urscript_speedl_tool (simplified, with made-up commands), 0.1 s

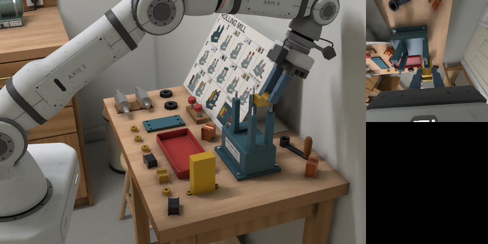R 192 477 959, -44 88 -15, 32 0 -95, 26. Base. Camera 1551, -1 49 87, 100 3 0

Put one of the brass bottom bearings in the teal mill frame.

speedl(in_tool([0.011, 0.005, 0.016, 0.04, -0.01, -0.02]), a=5)
rq_move(255)
set_base([0.000, 0.000, 0.00])
